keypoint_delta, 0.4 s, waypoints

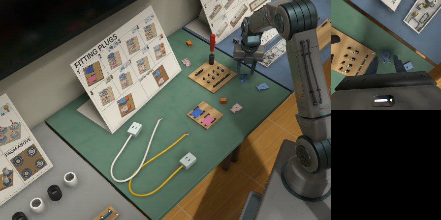R 294 1133 1170, 0 100 0, 99 0 -10, 44. Base. Camera 1932, -2 76 65, 100 2 0

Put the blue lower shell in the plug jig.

R500508500505500500494500502
